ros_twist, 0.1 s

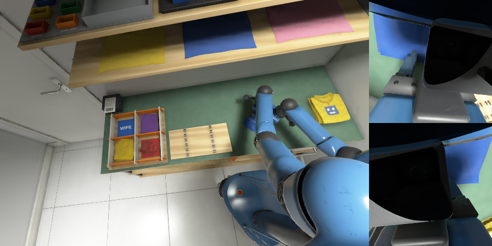R 487 -31 14, 7 7 -99, 71 -70 0, 67. L 550 30 16, -7 -7 -99, -71 70 0, 67. Base. Camera 113 432 1044, 39 6 -92, -10 -99 -11

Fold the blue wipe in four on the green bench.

right_twist: {linear: {x: 0.000, y: 0.000, z: -0.005}, angular: {x: 0.00, y: 0.00, z: 0.00}}
right_gripper: {position: 0.073}
left_twist: {linear: {x: 0.001, y: 0.004, z: 0.005}, angular: {x: 0.00, y: 0.00, z: 0.00}}
left_gripper: {position: 0.074}
cmd_vel: {linear: {x: 0.000, y: 0.000}, angular: {z: 0.00}}
